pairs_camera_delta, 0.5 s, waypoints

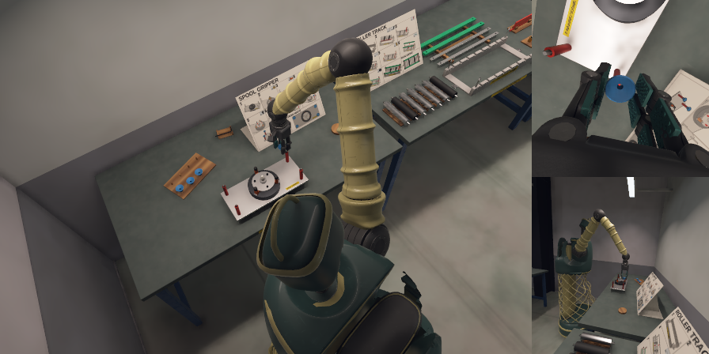R 72 -140 1603, 11 54 83, -66 -59 47, 36. Base. Camera 2289, -11 -55 -83

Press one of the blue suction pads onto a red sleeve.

position x=+19 y=+4 z=+28 rotation rx=+0.0 ry=+0.0 rz=+0.1 grip=-10 | base forward=+0 left=+0 turn_left=+0.0
